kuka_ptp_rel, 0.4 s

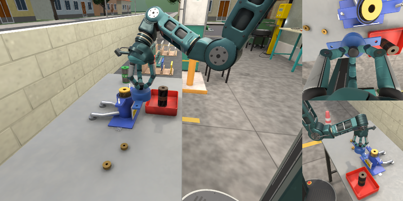R joints -4 13 103 41 -104 114, 446 97 199, 0 0 -100, -9 -100 0, 22, tips 0 -19 152, 20 12 152, -14 8 152. Torso joints 839. Base. Camera 25 518 461, 57 -65 -49, -75 -66 1

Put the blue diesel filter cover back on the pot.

PTP_REL {A1 0.95, A2 14.41, A3 -18.52, A4 -0.30, A5 2.36, A6 -3.60}
GRIP(7.7)
